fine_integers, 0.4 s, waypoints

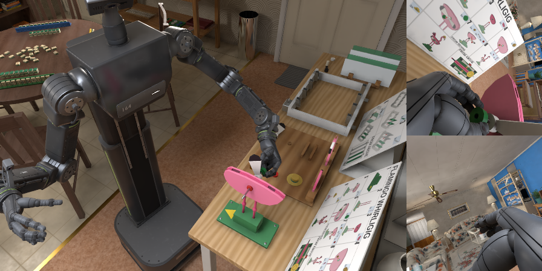R 345 -409 384, 67 70 -24, 73 -58 35, 81, tips 13 -10 103, 18 89 104, 3 90 105, -11 90 102, -24 88 86. L 532 152 218, 19 -98 1, -80 -15 59, 17, tips 12 -23 105, 20 -52 106, 5 -53 105, -9 -36 47, -18 -35 43. Base. Camera 868 -386 981, -54 47 -70, 69 73 -4
34544,-40926,38442,-18942,-12650,-17464,8060,1253,-1035,10329,1775,8898,10427,330,8962,10528,-1055,8990,10218,-2364,8785,8576,53195,15220,21751,15174,-5976,8903,1720,1197,-2263,10452,1962,-5201,10571,461,-5286,10533,-854,-3584,4700,-1814,-3494,4296,0,0,0

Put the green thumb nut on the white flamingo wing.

34509,-40903,38464,-18932,-12663,-17486,8060,1252,-1034,10329,1776,8898,10428,330,8961,10529,-1056,8989,10218,-2365,8784,8576,53357,14184,21784,15430,-6211,8612,209,1323,-3456,10154,1902,-4851,10483,452,-4490,10227,-808,-3460,4821,-1765,-3399,4358,20,-51,-2
